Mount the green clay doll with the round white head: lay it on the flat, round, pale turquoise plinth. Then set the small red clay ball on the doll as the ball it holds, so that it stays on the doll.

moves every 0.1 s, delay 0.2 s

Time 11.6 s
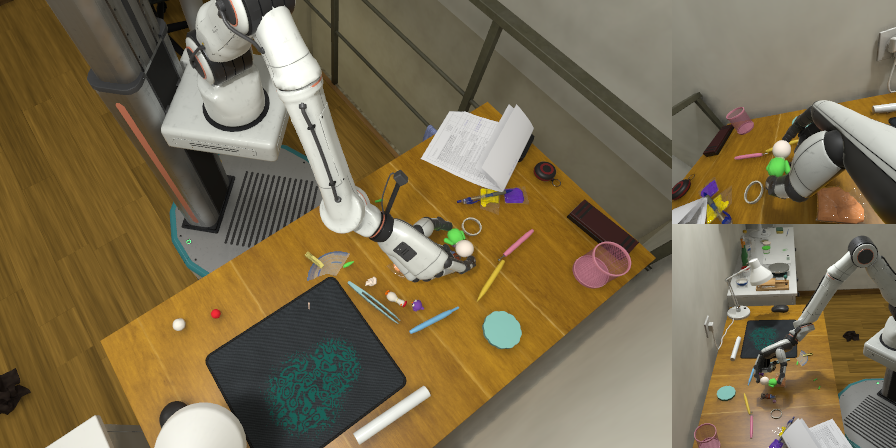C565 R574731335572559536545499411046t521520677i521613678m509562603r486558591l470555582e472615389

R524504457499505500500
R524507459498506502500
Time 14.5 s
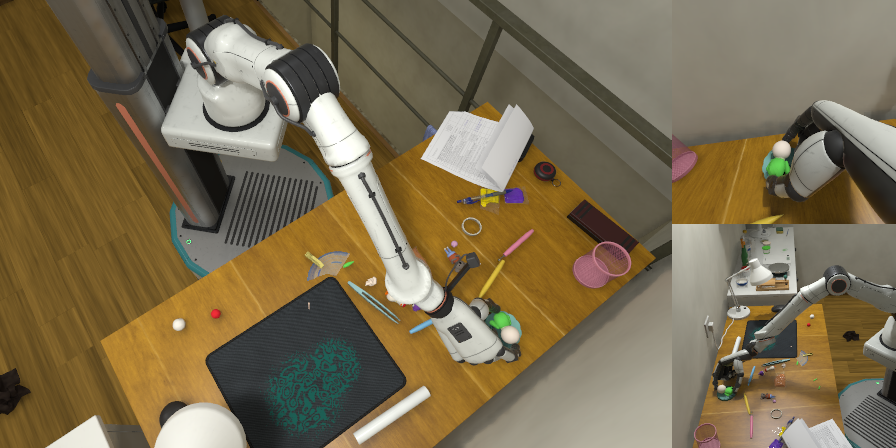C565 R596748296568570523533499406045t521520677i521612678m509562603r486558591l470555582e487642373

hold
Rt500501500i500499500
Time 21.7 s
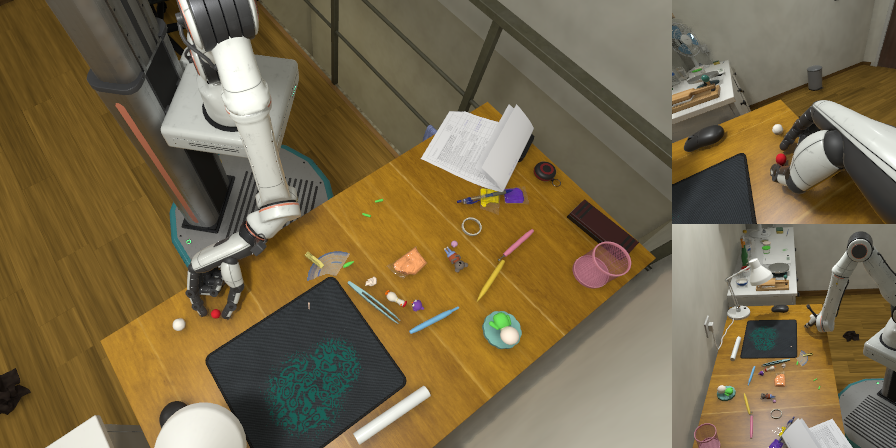C565 R433752307493569428400500510015t522541676i522594677m509562604r486557593l470556584e459614383

Rt500500501l500500501
Rt500506500i500494500
Ri500493500
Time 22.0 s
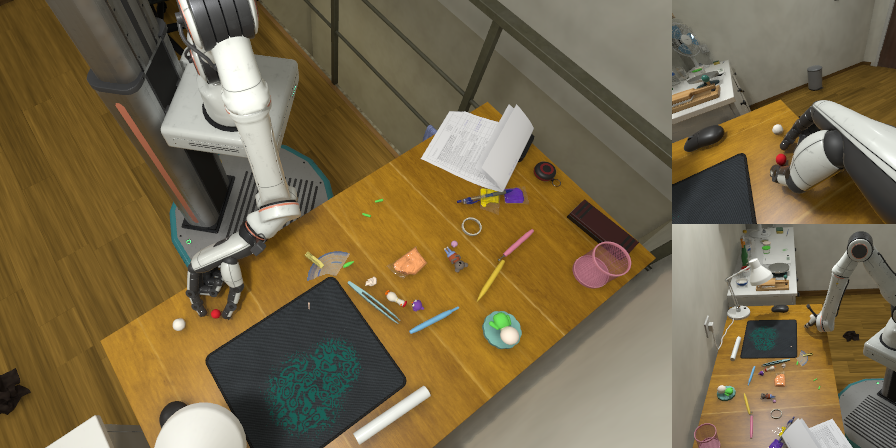C565 R433752307493569428400500510018t521539677i521595679m509561605r486557594l470555585e459614383

Rt500506500i501493500
Rt500502499i500497499l500500499
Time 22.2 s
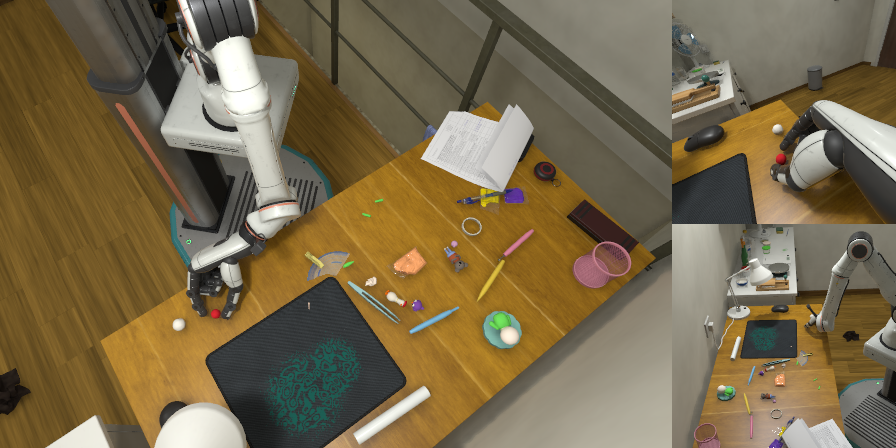C565 R433752307493569428400500510011t521544677i521590679m509561605r486557594l470555585e459614383

Rt500502499i500498499m499500499r500500499
Rt500501500i500499500m499500500r500499500l501500500
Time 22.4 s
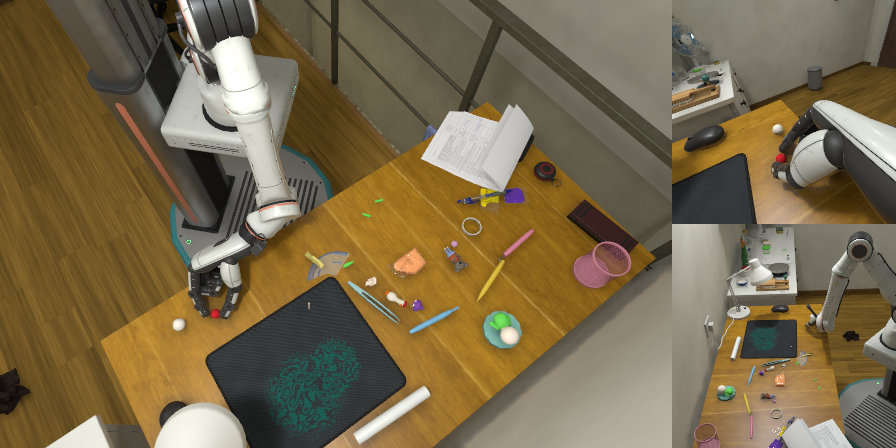C565 R433752307493569428400500510006t521547676i522587678m509562605r486557594l470556584e459614383

Rt500500501i500499500l501500500
Rm500500499r500500499l501500499
Rt500501500i500498500m500500498
Rr500501498
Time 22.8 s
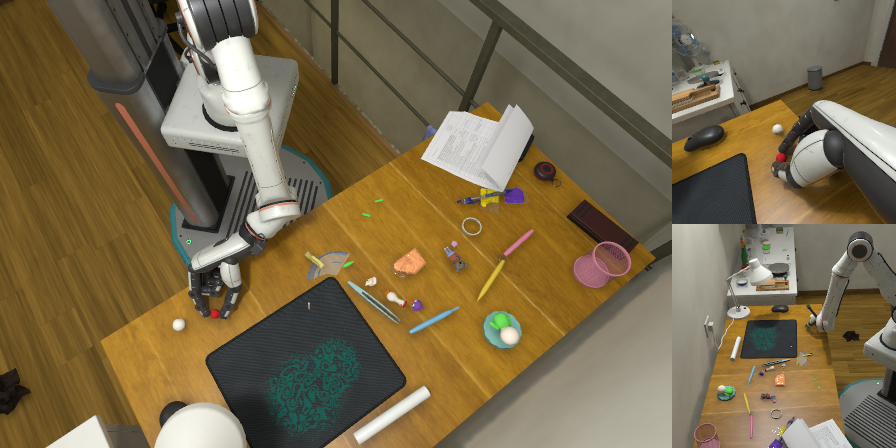C565 R433752307493569428400500510006t521546677i522586678m509562604r486557592l470556583e459614383

R500498501l500500499
R500493501t500502499i500498499
R501487500
R503481500i500498500
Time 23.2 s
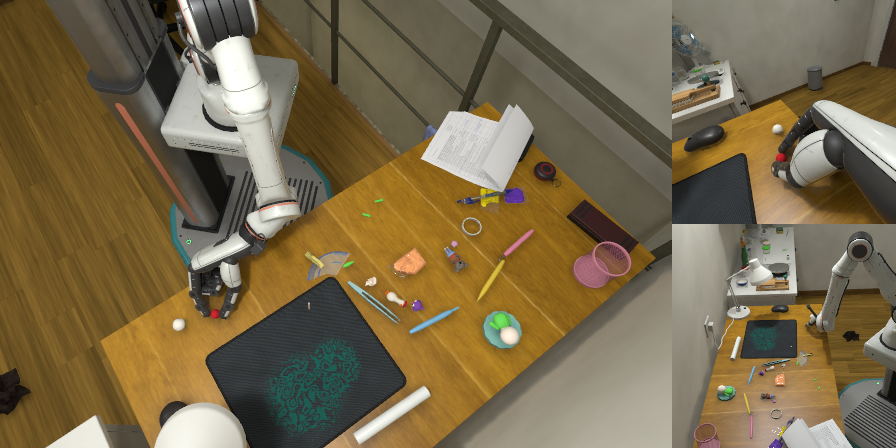C565 R433751307493569428400500510006t521547677i522586678m509562603r486557592l470556583e459613384

R504477500r500500501l500500501
R506475500
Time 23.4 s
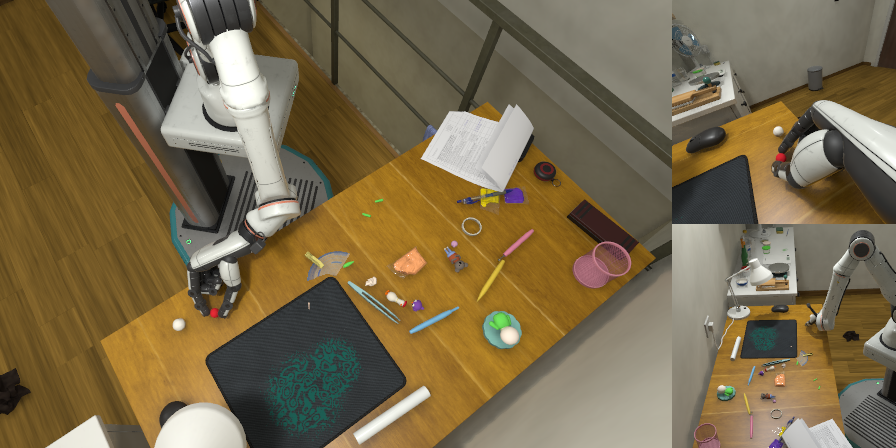C565 R433748307493569428400500510005t522547676i522585678m509562603r486557592l470556583e458611387

R507477500
R505486500t500501500
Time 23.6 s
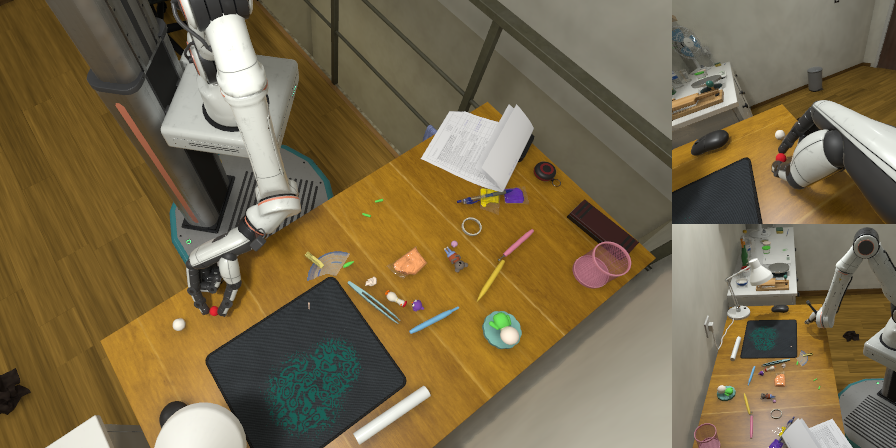C565 R434743307493569428400500510005t522547676i522585679m509562603r486557592l470556583e456607392

hold
hold
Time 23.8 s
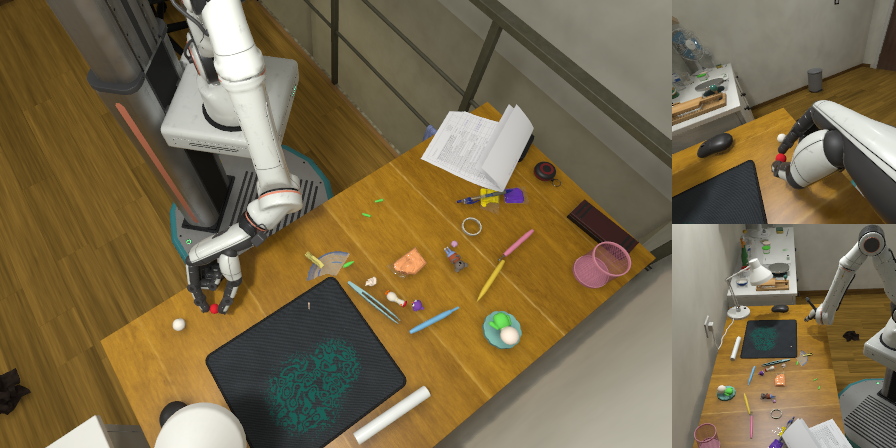C565 R436738307493569428400500510004t522547676i522585679m509562603r486557592l470556584e456605395

Rm500500501
R501499501
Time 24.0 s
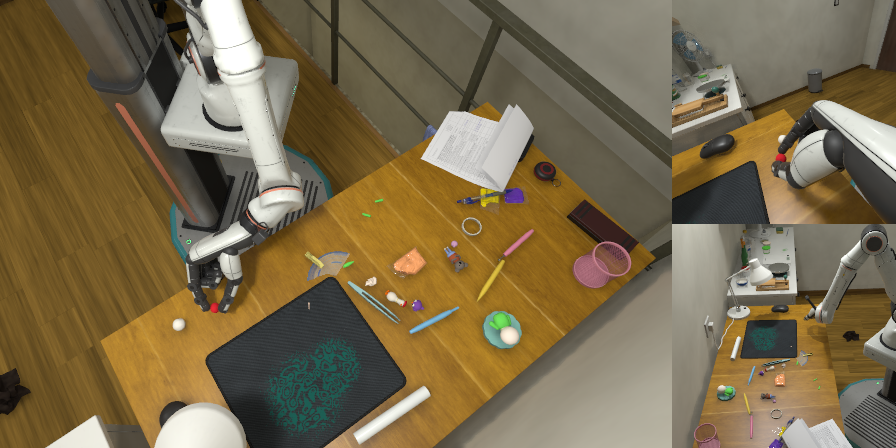C565 R436738307493569428400500510005t521547676i522585679m509562603r486557592l470556584e456606395

R508495501499498500500
R517490500499496500500
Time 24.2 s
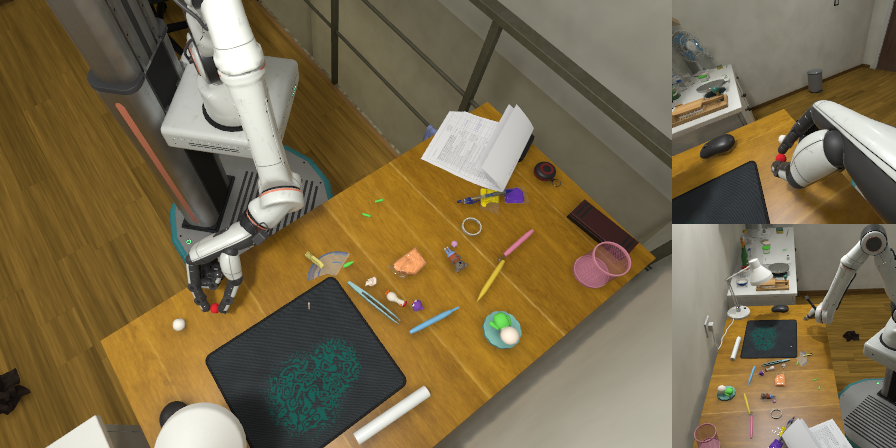C565 R436738307493569428400500510004t521547677i522585679m509561604r486557592l470556584e456606395

R525486500498494500500
R532484500497493500500
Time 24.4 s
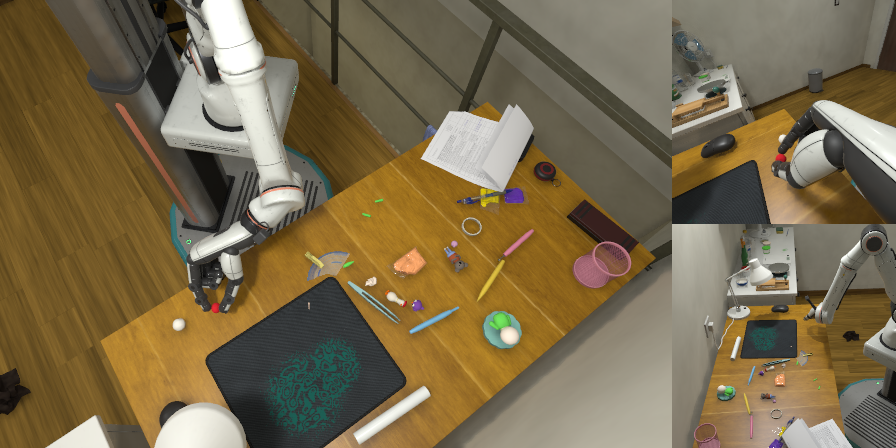C565 R439737307494569427400500508004t522547677i522585679m509561604r486557592l470556584e456605397

R540484500496491500500
R546485499495489500500
